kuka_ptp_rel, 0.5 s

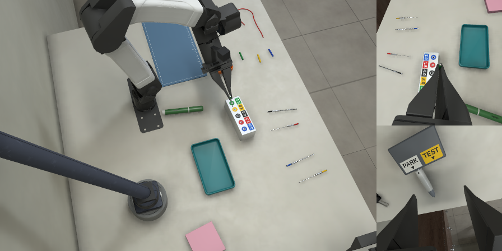R joints -1 24 74 81 87 0, 398 -297 127, 2 5 -100, 1 100 5, 75. L joints -10 -16 135 58 39 76, 272 175 144, 16 -76 -63, -97 -1 -25, 3. Camera 42 -234 918, 12 41 -90, 96 -29 0

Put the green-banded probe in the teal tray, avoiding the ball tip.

L: PTP_REL {A1 16.62, A2 -4.61, A3 -2.20, A4 -1.67, A5 10.68, A6 -15.43}
L: GRIP(0.0)
